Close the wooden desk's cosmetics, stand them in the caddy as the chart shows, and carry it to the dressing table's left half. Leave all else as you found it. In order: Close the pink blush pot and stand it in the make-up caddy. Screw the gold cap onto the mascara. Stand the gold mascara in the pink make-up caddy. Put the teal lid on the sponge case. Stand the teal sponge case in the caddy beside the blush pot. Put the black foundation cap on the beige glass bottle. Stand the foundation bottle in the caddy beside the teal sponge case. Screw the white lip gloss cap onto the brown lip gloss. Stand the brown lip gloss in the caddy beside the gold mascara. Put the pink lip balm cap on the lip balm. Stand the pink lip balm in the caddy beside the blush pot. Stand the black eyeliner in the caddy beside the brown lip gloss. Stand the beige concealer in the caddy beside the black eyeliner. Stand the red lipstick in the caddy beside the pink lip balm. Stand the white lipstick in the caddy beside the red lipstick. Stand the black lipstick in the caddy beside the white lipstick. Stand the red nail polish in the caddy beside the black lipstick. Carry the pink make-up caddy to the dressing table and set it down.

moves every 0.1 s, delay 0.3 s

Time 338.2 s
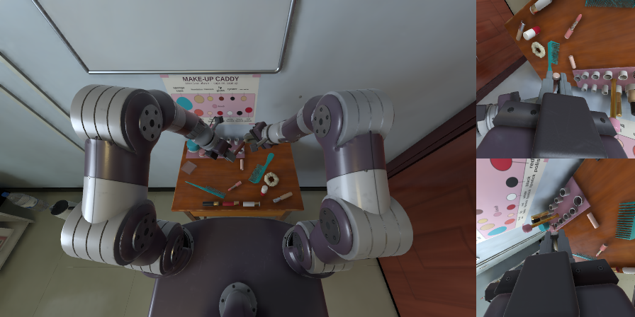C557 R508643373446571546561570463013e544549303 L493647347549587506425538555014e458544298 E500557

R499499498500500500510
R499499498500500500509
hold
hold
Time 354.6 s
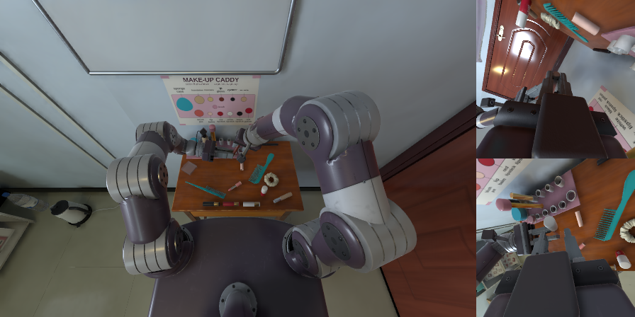C557 R499649366467587538591540486034e534548300 L493663363598517494501528596014e442594331 E500557

R500499499
R500499499500500500466
hold
hold
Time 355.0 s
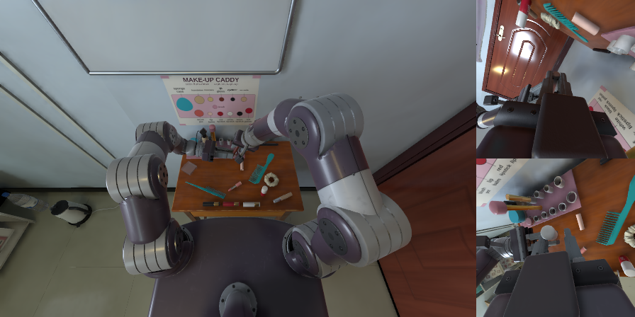C557 R498652367467587538591540486034e533550302 L493662363598517494501528596014e442594330 E500557

hold
hold
hold
L501499499500500500510
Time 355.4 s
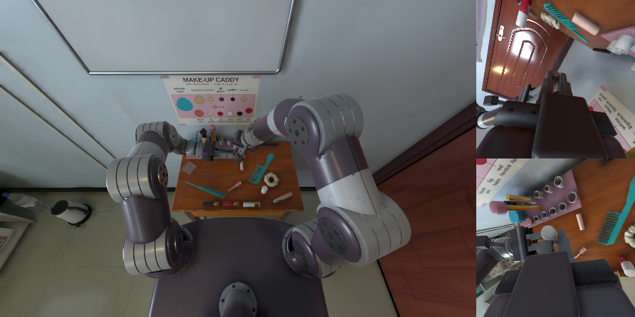C557 R498652367468587538591540486013e533550302 L493663363598517494501528596014e442594330 E500557

L501499499500500500509
hold
L500499499
L491498500
L475495501
L461493502499497505500
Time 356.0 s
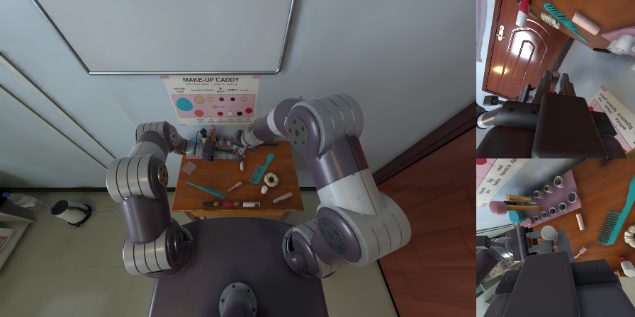C557 R498652367468587538591540486013e533550302 L494662363598517494501529596023e442594330 E500557

L455492502499493512500
R495502507503491499500 L453492501499490516500
R485507522508475496500 L452492501498489518500
R478510533511465494500 L451493502497489519500
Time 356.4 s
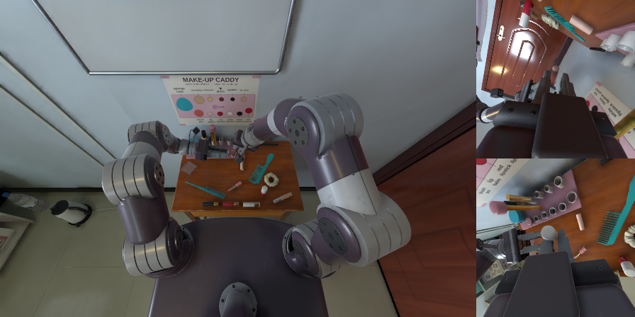C557 R498652367467587538591540486013e533550301 L481661363598522497496529595023e434589327 E500557

R476511538514462494500 L450493503498489519500
R476511537516462494500 L450492502498489519500
R477509536517462495500e493535529 L450491500498489520500
R477509535518462495500e493535531 L461492499498492515500
